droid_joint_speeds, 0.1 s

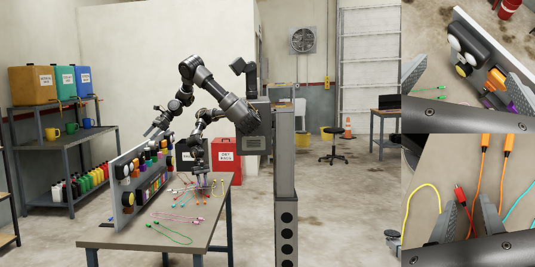R joints 82 37 -123 113 -42 -3 -146, 367 -188 881, -20 32 -93, 82 57 1, 33. L joints 139 -6 -134 110 -70 0 46, 587 163 1265, 63 43 -65, 56 -83 0, 110. Torso joints 853. Base. Camera 23 1906 1584, 16 -97 -17, -99 -15 -5

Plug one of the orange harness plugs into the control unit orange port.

[-0.29, 0.08, 0.30, -0.25, 0.53, 0.26, 0.60, 0.70, 0.02, 0.00, 0.01, 0.00, -0.01, 0.02, -0.01, 0.00, -0.009, 0.000, 0.000, 0.00]
